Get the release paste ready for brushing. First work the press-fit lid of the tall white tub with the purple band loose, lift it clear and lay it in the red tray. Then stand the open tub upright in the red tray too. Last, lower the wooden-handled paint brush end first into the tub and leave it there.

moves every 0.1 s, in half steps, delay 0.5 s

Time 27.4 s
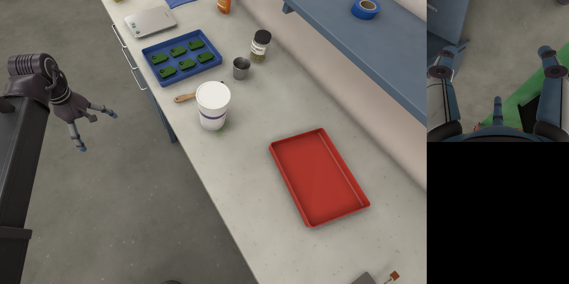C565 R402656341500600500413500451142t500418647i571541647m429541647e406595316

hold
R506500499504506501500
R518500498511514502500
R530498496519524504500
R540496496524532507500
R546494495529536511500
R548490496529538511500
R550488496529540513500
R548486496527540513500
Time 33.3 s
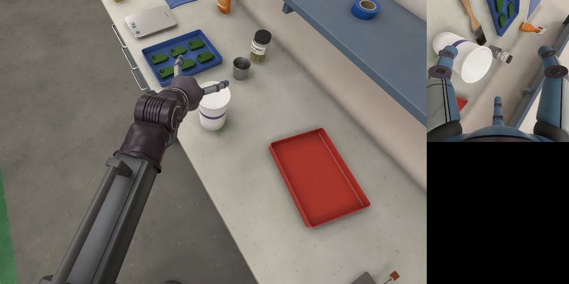C565 R492622357525556579541420544142t500418647i571541647m429541647e470589284

R500504500498500500500
R504518501491502504500
R513534502481502508500
R519552502470504512500
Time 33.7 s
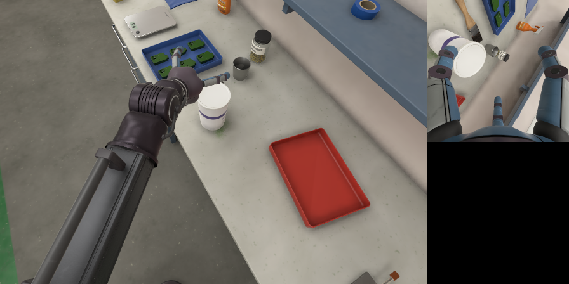C565 R492615357525556579541420544142t500418647i571541647m429541647e470581284

R525562503462504516500
R525566503458504517500
R526564505456504517500
R526560507455504517500
R526556509455506517500
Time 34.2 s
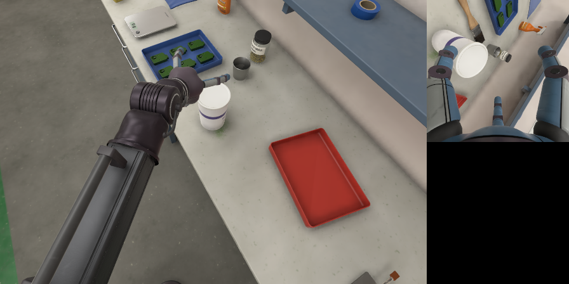C565 R492618357525560576542422547142t500418647i571541647m429541647e471581286

R525550511455506517500
R523544514455504517500
R522538516456504517500
R520532518456504517500
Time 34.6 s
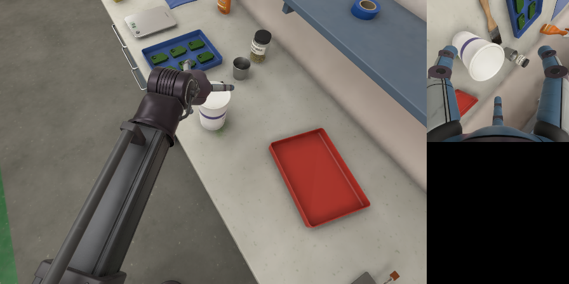C565 R497629357520578559550440563142t500418647i571541647m429541647e479581298

R518524519458504515500
R514516520462502514500
R509510516468502513500
R507506515473502509500
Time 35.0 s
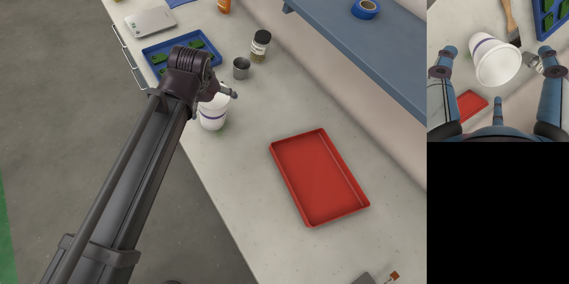C565 R500637358514591540556460572142t500418647i571541647m429541647e484581310

R507504513479502508500
R506502511481502508500
R504502509
R501500506491500504500
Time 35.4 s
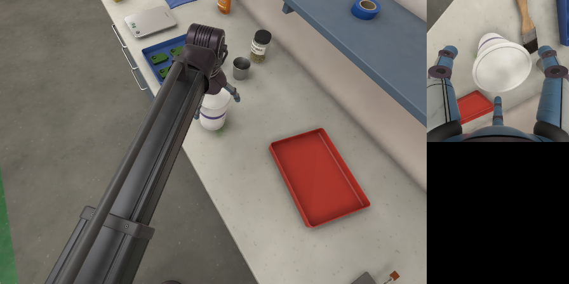C565 R503642360506598517560483578142t500418647i571541647m429541647e491581326

R500500502496500501500
hold
hold
Rt500503500i497498500m503498500
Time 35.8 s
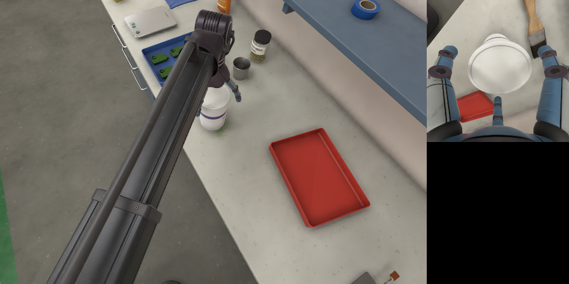C565 R504643362501600504561496579142t500418647i571541647m429541647e495581336

Rt500509500i492496500m508496500
Rt500512500i490494500m510494500
Rt500510500i491495500m509495500
Rt500508500i491495500m509495500
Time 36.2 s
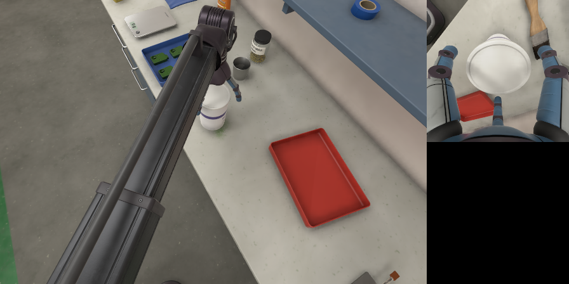C565 R504643362500600500562500579142t500419647i570540647m430540647e496581339

Rt500506500i491495500m509495500
Rt500505500i495497500m509495500
Rt500506500i502501500m509495500
Rt500498500i498499500m501499500
Rt500510501i478487500m518489500
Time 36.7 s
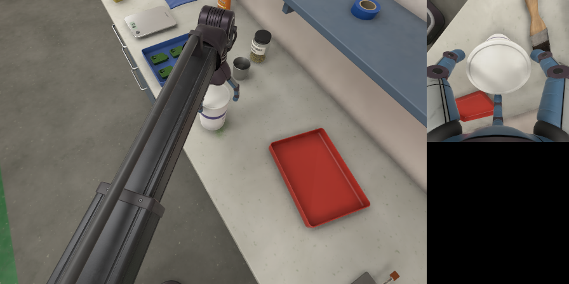C565 R504643362500600500562500579121t500431647i559534647m441534647e496581339

Rt500524500i460477495m534480495
Rt500534497i452472490m545474488
Rt500534497i454473490
hold
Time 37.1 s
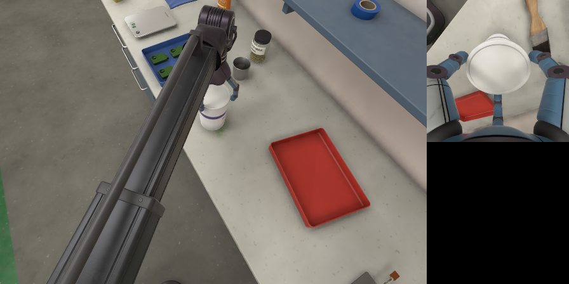C565 R504643362500600500562500579112t500436647i558534647m447531647e496581339

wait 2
R498498500
R498488500e500488500
R498472500e500474500
R500458498e500460500
R500456498e500458498
R500470500e500470500
hold
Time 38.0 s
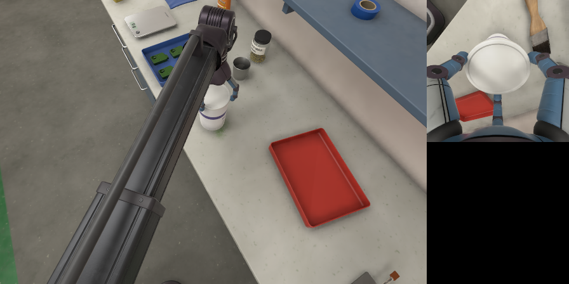C565 R504643363500600500562500579107t500437647i555532647m449529647e496581339

Ri455472490m544477489
hold
hold
R526500478509500494500
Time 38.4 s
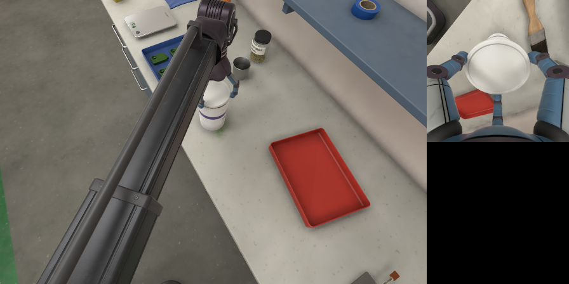C565 R504637362500600500562500579107t500437647i555532647m449529647e496575339

R554498452520502488500
R583494424531504483500
R600488410537504480500
R609482405538504478500
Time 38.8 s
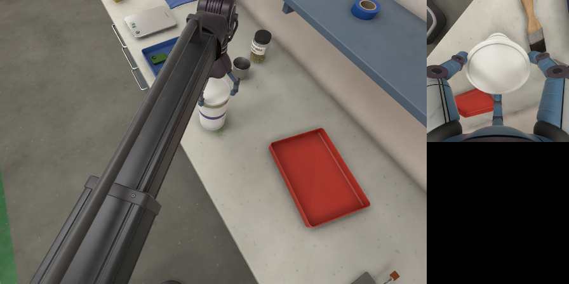C565 R504636362500600500562500579107t500437647i555531647m449529647e496574339

R611478404538504476500
R611472404538506476500
R612468406536506476500
R614468406532508477500
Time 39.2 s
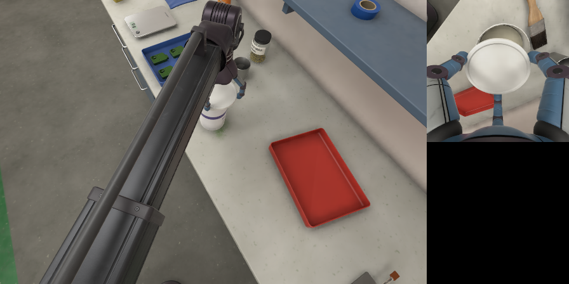C565 R510635357505600508562491578107t500437647i555531647m449529647e499574329

R614466408529508480500
R612466410527508480500
R613466412525510481500
R615466412521510482500
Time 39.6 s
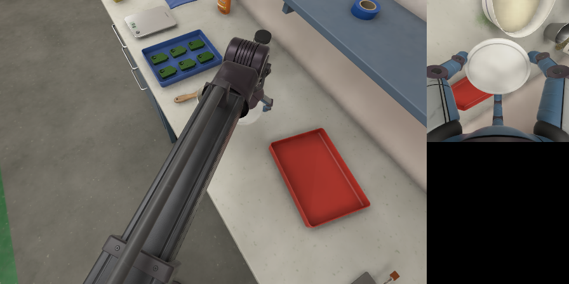C565 R529632343517594529561467572107t500437647i555531647m449529647e508574302

R615468412519512482500
R617470413517514484500
R618472415515514485500
R614474418514514487500
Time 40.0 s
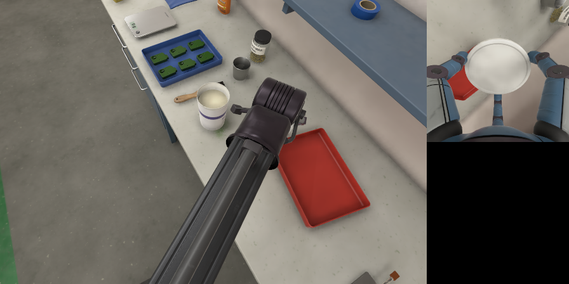C565 R548627328529585544559448562107t500437647i555531647m449529647e517574280

R607478423510514488500
R594482432508514490500
R584484440506512491500
R571486449505510493500
